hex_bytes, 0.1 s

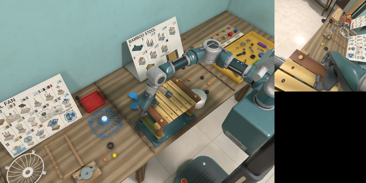R 73 973 617, 28 95 12, -75 29 -59, 25, tips 17 19 107, 17 75 107, 6 43 73, -10 40 64, -21 38 57. Base. Camera 1181, 0 80 61, 100 0 0

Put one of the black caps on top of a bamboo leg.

7FF8047FA800800800BC08008008008008008008008008008017FF810800800800800800800
